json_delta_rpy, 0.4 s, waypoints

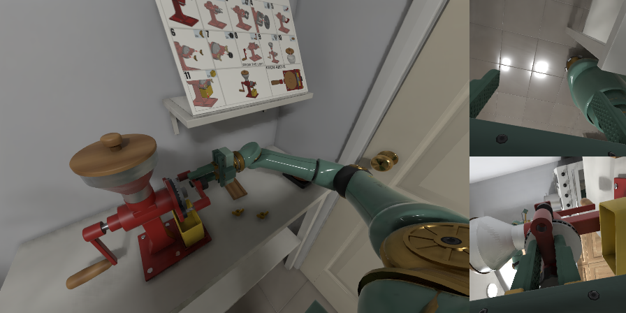R 499 -137 160, 0 100 0, 0 0 -100, 18. L 331 465 182, 0 0 -100, 0 -100 0, 110. Base. Head -34 34. Camera 171 -50 456, 68 -47 -57, -57 -83 0

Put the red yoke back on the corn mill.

{"right": {"position": {"x": 0.3, "y": 21.6, "z": 2.0}, "rotation": {"roll": 0.0, "pitch": -0.2, "yaw": 0.0}, "grip": 0.01}, "left": {"position": {"x": -0.5, "y": 0.0, "z": 0.3}, "rotation": {"roll": -0.1, "pitch": -0.2, "yaw": 0.0}}, "base": {"forward": 0.0, "left": 0.1, "turn_left": 0.0}}
